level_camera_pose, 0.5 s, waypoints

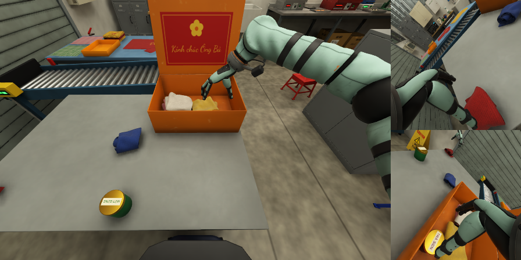R 82 293 404, 8 100 0, -99 8 10, 81, tips 13 -10 103, 18 88 105, 3 88 106. L -674 337 86, 0 100 0, 4 0 -100, 81, tips 13 11 103, 18 -89 104, 3 -90 105. Base. Head 0 36. Camera 475, 0 77 64, 100 0 0
R520573351508600500401508510081t500500500i500500500m500500500 L331584271500600500504500400081t500500500i500500500m500500500 B500500500 E500500

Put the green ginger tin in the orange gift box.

R488572317508600500401508507081t500500501 Li500500501
